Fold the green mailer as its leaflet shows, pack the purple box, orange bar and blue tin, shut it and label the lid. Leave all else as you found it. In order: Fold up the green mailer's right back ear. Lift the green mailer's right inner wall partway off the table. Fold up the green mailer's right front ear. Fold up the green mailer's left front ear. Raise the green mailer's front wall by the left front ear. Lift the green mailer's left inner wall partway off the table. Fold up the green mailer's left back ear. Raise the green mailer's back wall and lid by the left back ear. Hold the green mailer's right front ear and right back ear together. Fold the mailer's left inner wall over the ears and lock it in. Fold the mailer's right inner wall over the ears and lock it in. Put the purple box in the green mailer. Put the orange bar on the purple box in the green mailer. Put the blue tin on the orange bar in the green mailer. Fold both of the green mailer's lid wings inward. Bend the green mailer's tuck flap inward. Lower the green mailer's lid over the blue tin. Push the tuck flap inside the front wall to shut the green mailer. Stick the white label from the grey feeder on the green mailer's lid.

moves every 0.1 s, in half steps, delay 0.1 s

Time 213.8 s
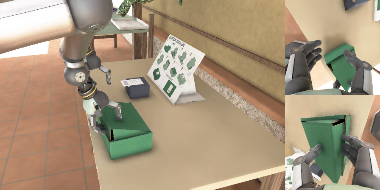C527 R469627436535593513414537466054t500462644i523534647m500534647r477535646e472516374 L451614501527596510596474491059t500539645i523462647m500462646r477462647e381516538

R494508496489500532500t500500501
R494510496489500532500
R494514496488500530500
R495516498490500528500e500514511 L499498498
R497518497492500518500t500503500e499512513
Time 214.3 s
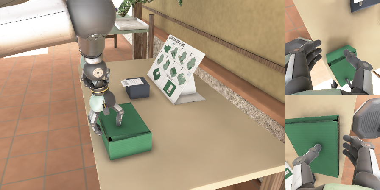C527 R468629436509600504408510463059t500459645i523536646m500536647r477536646e473519371 L450614501524597510597476493059t500539645i523462647m500462646r477462647e381516538

R497522497495500509500t500504500
R496506495
R494480491
R502454473500500500500t500504500
R511436442502500495500t500501500
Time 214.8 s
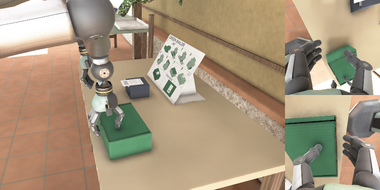C527 R467630435501600500407501463056t500462645i523536646m500536647r477536646e472519372 L450614501524597510597476493059t500539645i523462647m500462646r477462647e381516538

R513436415503500492500t500499500
R514440406504500490500
R512456426503500492500
R506480465
hold
